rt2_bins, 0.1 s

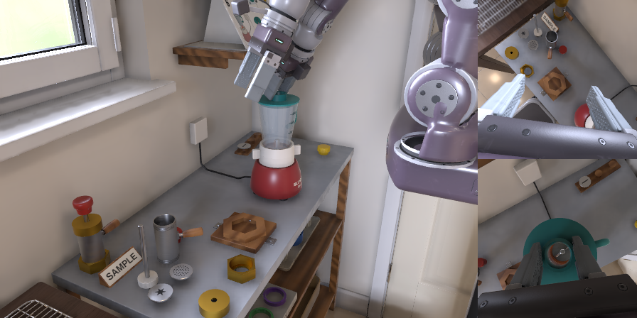R 457 -57 294, 49 -17 -86, -32 -95 1, 46. L 418 195 369, 35 28 -89, 63 -77 1, 94. Base. Camera 63 918 575, 42 -81 -41, -89 -46 -2

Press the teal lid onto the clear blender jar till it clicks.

0 128 128 129 128 128 128 158 128 128 128 128 128 128 0 128 128 128
